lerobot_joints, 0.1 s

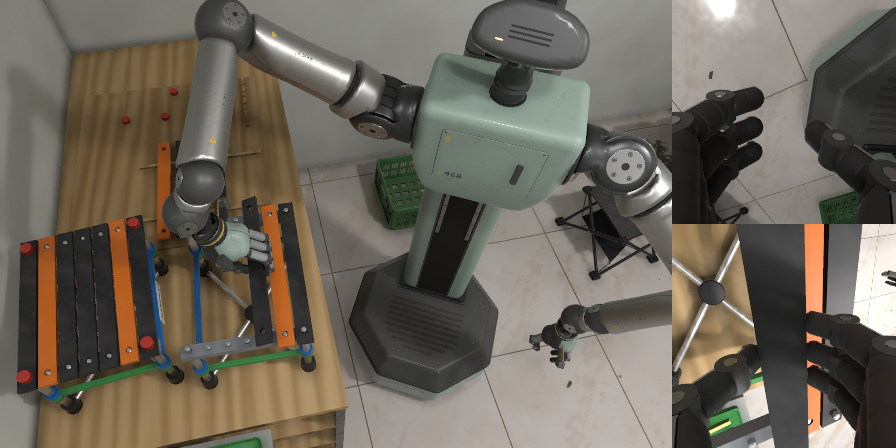R joints -18 129 7 106 -61 54 7, 415 -395 1099, -18 34 -92, -43 81 39, 28, tips 0 -24 144, 23 22 146, 0 22 146, -23 22 146. L joints 41 55 -132 95 -4 -31 -155, 154 354 534, 0 0 -100, 0 -100 0, 30, tips 0 25 145, 23 -23 146, 0 -23 146, -23 -23 146. Torso joints 754. Base. Camera 848 -80 2050, -51 -17 -84, -31 95 0
{"right_j1.pos": -17.9, "right_j2.pos": 129.3, "right_j3.pos": 6.8, "right_j4.pos": 106.5, "right_j5.pos": -60.5, "right_j6.pos": 53.6, "right_j7.pos": 6.9, "right_grip.pos": 22, "right_thumb_x.pos": 0.0, "right_thumb_y.pos": -23.7, "right_thumb_z.pos": 143.9, "right_index_x.pos": 23.0, "right_index_y.pos": 21.6, "right_index_z.pos": 146.2, "right_middle_x.pos": 0.0, "right_middle_y.pos": 21.6, "right_middle_z.pos": 146.1, "right_ring_x.pos": -23.0, "right_ring_y.pos": 21.6, "right_ring_z.pos": 146.2, "left_j1.pos": 40.5, "left_j2.pos": 55.1, "left_j3.pos": -131.7, "left_j4.pos": 95.1, "left_j5.pos": -4.3, "left_j6.pos": -30.9, "left_j7.pos": -155.3, "left_grip.pos": 24, "left_thumb_x.pos": 0.0, "left_thumb_y.pos": 24.7, "left_thumb_z.pos": 144.8, "left_index_x.pos": 23.0, "left_index_y.pos": -23.1, "left_index_z.pos": 146.3, "left_middle_x.pos": 0.0, "left_middle_y.pos": -23.1, "left_middle_z.pos": 146.3, "left_ring_x.pos": -23.0, "left_ring_y.pos": -23.1, "left_ring_z.pos": 146.3, "t1.pos": 754.4, "forward.pos": 0.0, "left.pos": 0.0, "turn_left.pos": 0.0}

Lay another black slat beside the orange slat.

{"right_j1.pos": -18.1, "right_j2.pos": 128.3, "right_j3.pos": 6.3, "right_j4.pos": 106.4, "right_j5.pos": -60.0, "right_j6.pos": 53.0, "right_j7.pos": 6.4, "right_grip.pos": 10, "right_thumb_x.pos": 0.0, "right_thumb_y.pos": 5.3, "right_thumb_z.pos": 130.8, "right_index_x.pos": 23.0, "right_index_y.pos": 4.7, "right_index_z.pos": 140.2, "right_middle_x.pos": 0.0, "right_middle_y.pos": 4.8, "right_middle_z.pos": 140.4, "right_ring_x.pos": -23.0, "right_ring_y.pos": 3.0, "right_ring_z.pos": 139.5, "left_j1.pos": 40.5, "left_j2.pos": 55.1, "left_j3.pos": -131.7, "left_j4.pos": 95.1, "left_j5.pos": -4.4, "left_j6.pos": -31.0, "left_j7.pos": -155.3, "left_grip.pos": 24, "left_thumb_x.pos": 0.0, "left_thumb_y.pos": 24.4, "left_thumb_z.pos": 144.2, "left_index_x.pos": 23.0, "left_index_y.pos": -23.2, "left_index_z.pos": 146.2, "left_middle_x.pos": 0.0, "left_middle_y.pos": -23.2, "left_middle_z.pos": 146.2, "left_ring_x.pos": -23.0, "left_ring_y.pos": -23.2, "left_ring_z.pos": 146.2, "t1.pos": 754.4, "forward.pos": 0.0, "left.pos": 0.1, "turn_left.pos": 0.0}
